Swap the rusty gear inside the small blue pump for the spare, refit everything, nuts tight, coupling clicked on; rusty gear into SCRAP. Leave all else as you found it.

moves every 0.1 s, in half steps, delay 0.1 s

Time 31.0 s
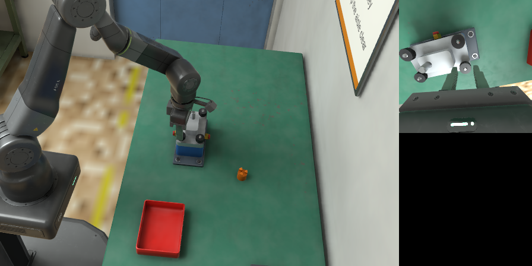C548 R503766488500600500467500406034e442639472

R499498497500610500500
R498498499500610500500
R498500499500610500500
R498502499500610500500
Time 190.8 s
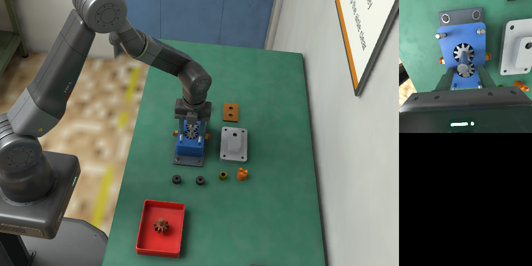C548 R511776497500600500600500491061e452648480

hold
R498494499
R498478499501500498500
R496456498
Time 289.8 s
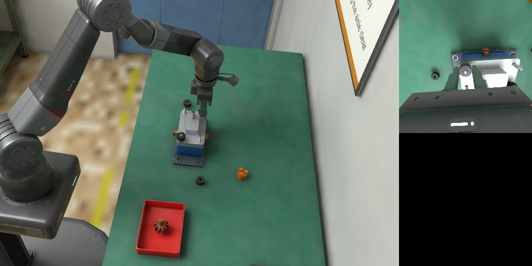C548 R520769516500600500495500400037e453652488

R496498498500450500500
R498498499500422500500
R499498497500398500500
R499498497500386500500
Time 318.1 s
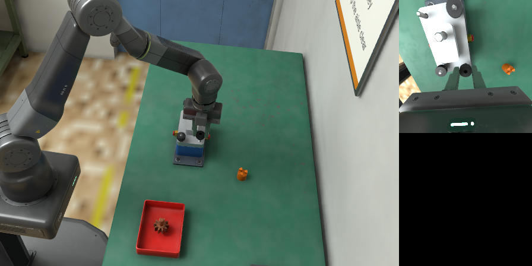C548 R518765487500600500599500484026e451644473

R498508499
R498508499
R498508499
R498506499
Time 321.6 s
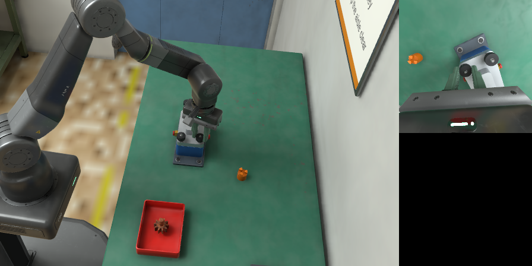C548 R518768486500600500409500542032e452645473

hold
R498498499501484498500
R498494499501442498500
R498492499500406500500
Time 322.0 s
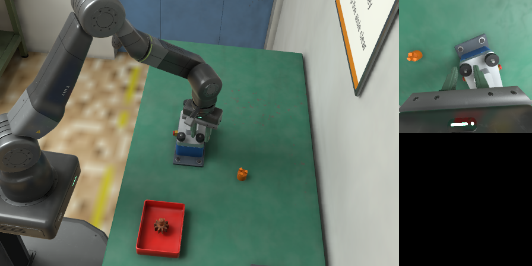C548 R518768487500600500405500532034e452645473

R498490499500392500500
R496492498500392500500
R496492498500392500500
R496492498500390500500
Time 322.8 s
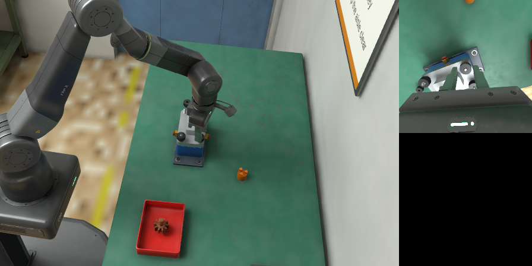C548 R518766487500600500473500404034e451644472

R496498498498390499500
R498498499498390499500
R498498499500390500500
R498498499500392500500
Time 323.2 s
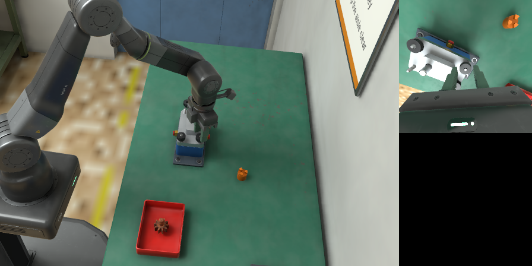C548 R518766487500600500553500415034e451644473

R498498499500392500500
R496498498500390500500
R497500496500390500500
R499500497500392500500
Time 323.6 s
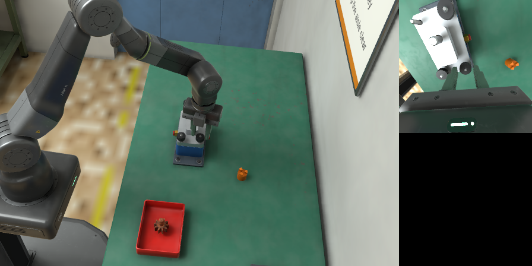C548 R518766487500600500598500481034e451644472

R498502499500392500500
R496504498500390500500
R496506498498390499500
R498506499498392499500
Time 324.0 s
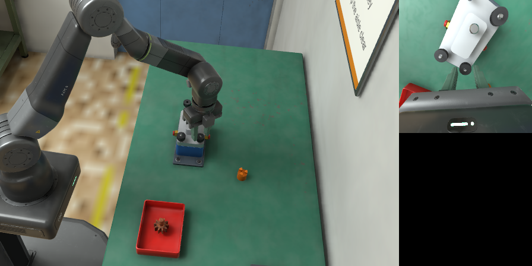C548 R518767487500600500580500559034e451644473

R498504499500392500500
R498504499500408500500
R496502498500450500500
hold
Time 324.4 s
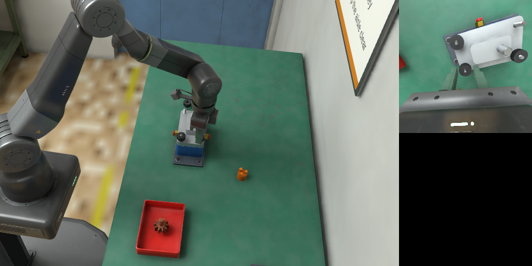C548 R518768487500600500522500598034e452645473

hold
R499498497500500500466
hold
hold
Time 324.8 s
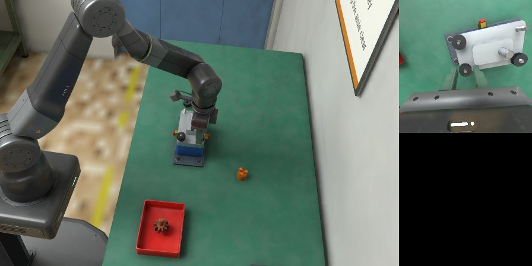C548 R518768487500600499520501598034e452645473

hold
hold
hold
R496498498501502498500
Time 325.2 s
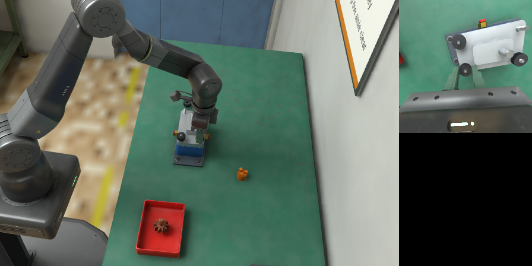C548 R518768487500600499520501598027e452645473

R496496498501536498500
R496496498502580501500
R496496498502604501500
R496496498501610498500
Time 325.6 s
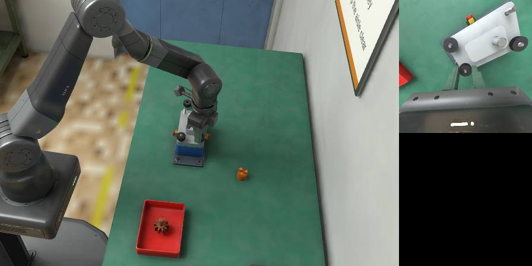C548 R518768487500600500556500583027e452645473

R498496499501610498500
R498496499503608499500
R498496499503608499500
R498496499501610498500
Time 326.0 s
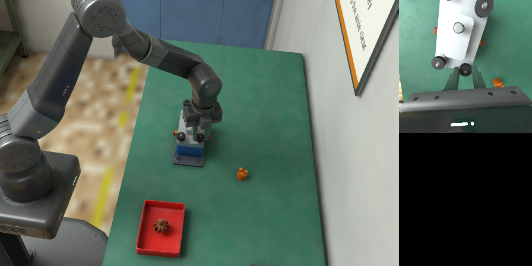C548 R518768486500600500599500515027e452645473

R498496499501610498500
R498496499501610498500
R498496499501610498500
R498496499501610498500
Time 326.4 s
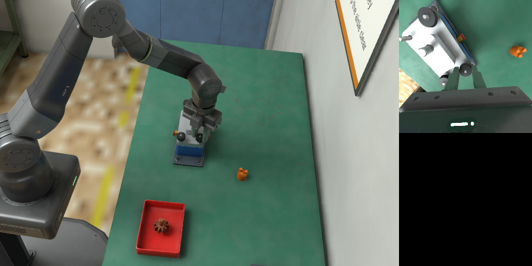C548 R518768487500600500578500437027e452645473

R498496499501608498500
R498496499500610500500
R499496497500610500500
R499496497501610498500
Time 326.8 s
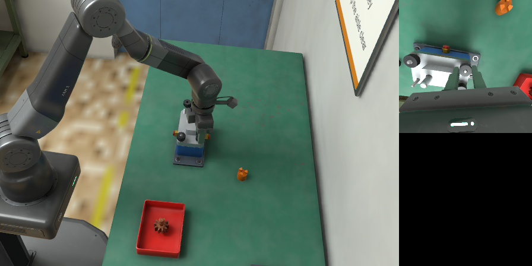C548 R518768487500600500507500400027e452645473

R499496497500610500500
R499496497500610500500
R499496497501610498500
R499496497501610498500
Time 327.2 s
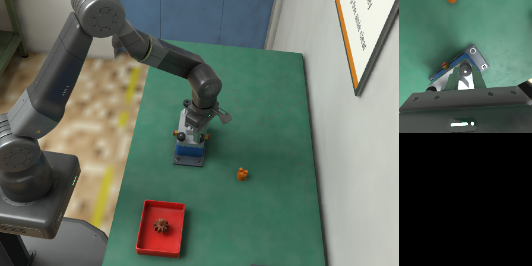C548 R518768487500600500432500427027e452645473

R499498497500608500500
R499498497500608500500
R499498497500610500500
R499498497500608500500
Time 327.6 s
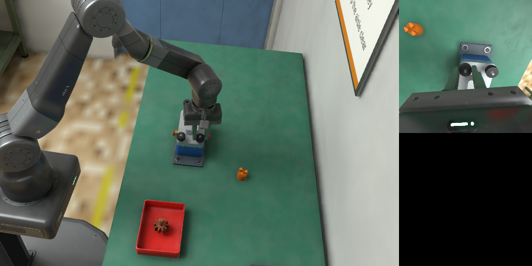C548 R518769487500600500400500500027e452645473

R497498496500572500500
R497496496500528500500
hold
hold
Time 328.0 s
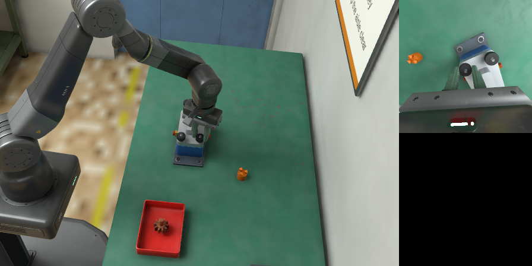C548 R518769487500600500409500542027e452645473

R497496496500500500510
R497496496500500500508
hold
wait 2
R498500499
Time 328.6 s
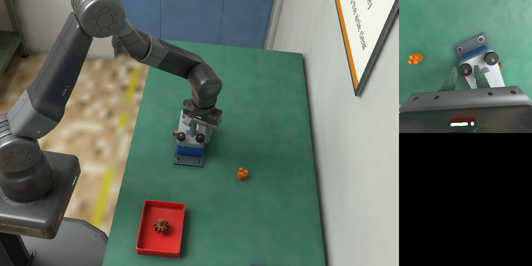C548 R518768486500600500410500543037e452645473

R498498499500482500500
R496494498498440499500
R496492498498406499500
R496492498500394500500
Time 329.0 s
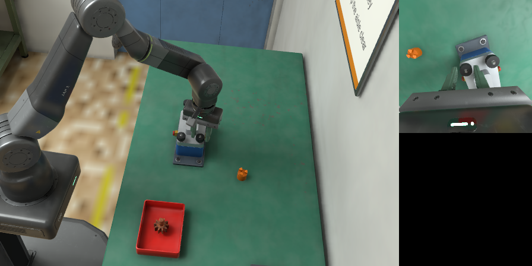C548 R518768486500600500403500523035e452645473

R498490499500392500500
R498490499500392500500
R498492499500390500500
R497496496500390500500
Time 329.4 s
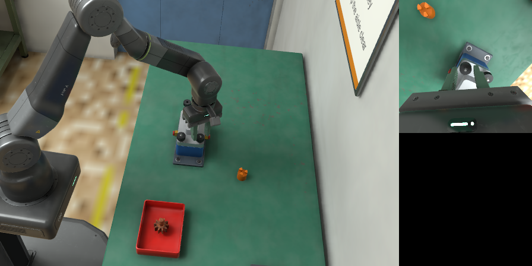C548 R518766487500600500416500446035e451644473

R496496498500392500500
R498498499500392500500
R498498499500392500500
R498498499500392500500
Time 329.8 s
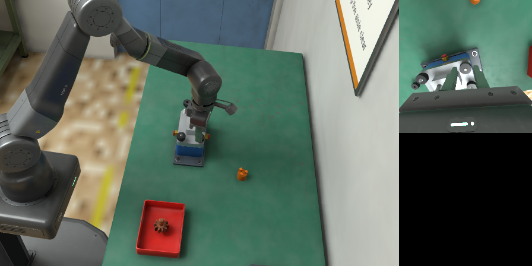C548 R518766487500600500483500402035e451644472

R496498498500392500500
R496498498498392499500
R499498497498392499500
R498498499500392500500
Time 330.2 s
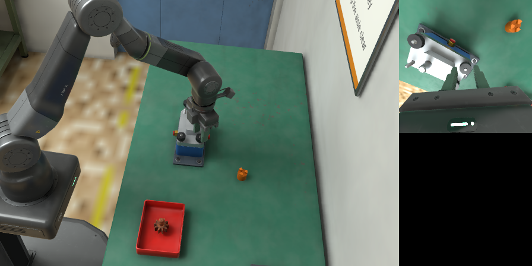C548 R518766487500600500560500420035e451644472

R496498498500392500500
R496498498500390500500
R498498499500390500500
R499502497500392500500
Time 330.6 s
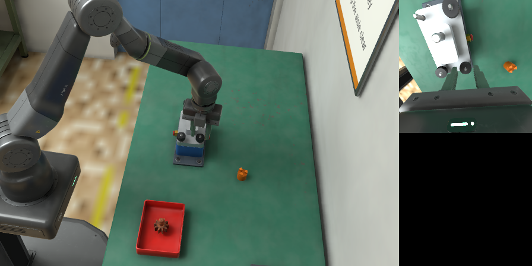C548 R518766487500600500599500489035e451644472

R499504497500392500500
R498506499500392500500
R498506499500392500500
R496506498501392498500
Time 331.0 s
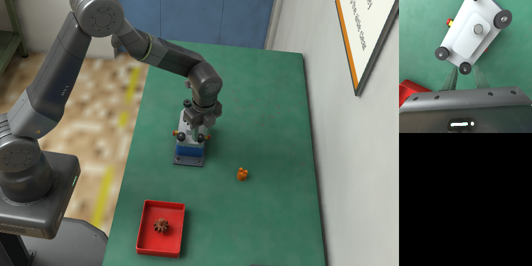C548 R518767487500600500576500565035e452645473

R496504498501408498500
R496500498500450500500
hold
hold
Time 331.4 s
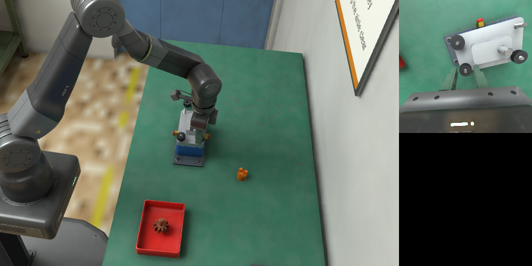C548 R518768487500600500523500597035e452645473

R498498499500500500465
hold
hold
hold
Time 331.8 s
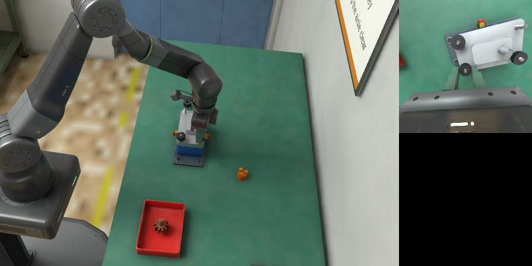C548 R518768487500600500523500597027e452645473

R498498499501504498500
R498498499501538498500
R498500499500580500500
R498500499500602500500
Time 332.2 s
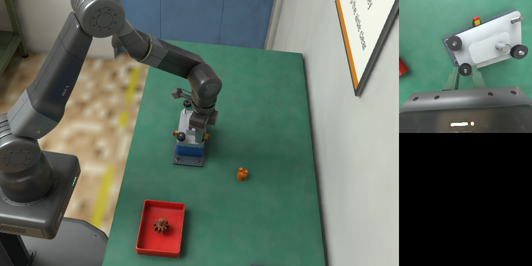C548 R518768487500600500542500591027e452645473

R498500499501608498500
R498500499501608498500
R498500499500608500500
R498500499500608500500
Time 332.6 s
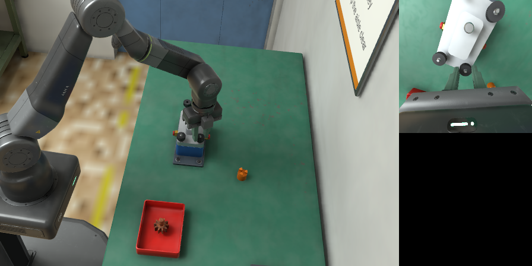C548 R518768487500600500594500533027e452645473

R498500499501610498500
R498500499501610498500
R498500499501608498500
R498500499501608498500
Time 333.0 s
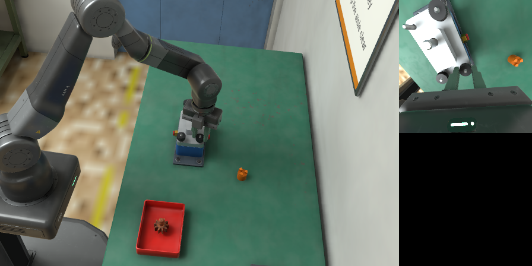C548 R518768487500600500588500453027e452645473

R498500499500608500500
R498500499500608500500
R498500499501610498500
R498500499501610498500
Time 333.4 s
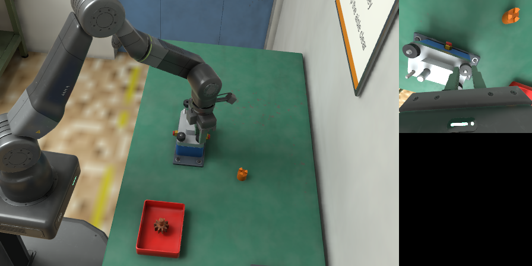C548 R518768487500600500526500404027e452645473

R499500497500608500500
R499500497500610500500
R499500497501610498500
R499500497501608498500
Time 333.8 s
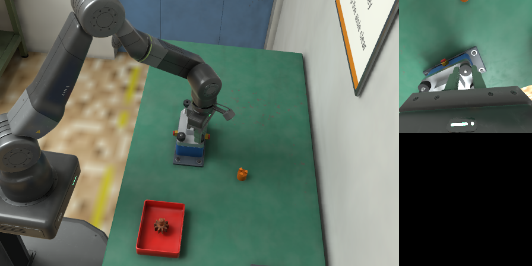C548 R518768487500600500447500415027e452645473

R499500497501608498500
R499500497501610498500
R499500497501610498500
R499500497501608498500
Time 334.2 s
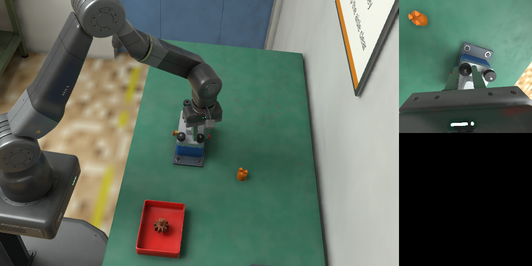C548 R518768487500600500402500481027e452645473

R499500497501604498500
R499500497501572498500
R499500497501530498500
hold
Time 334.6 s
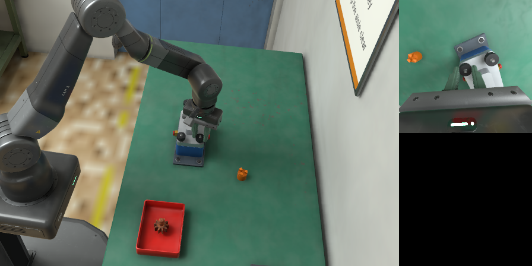C548 R518768487500600500409500542027e452645473

hold
R497500496498498499510
R497500496498498499508
R497500496501500498500
hold
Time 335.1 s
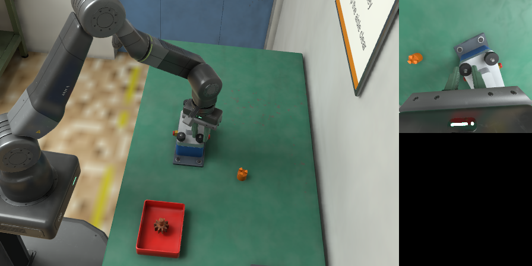C548 R518768487500600500409500542027e452645473

R498498499
hold
R498496499500482500500
R496494498500440500500
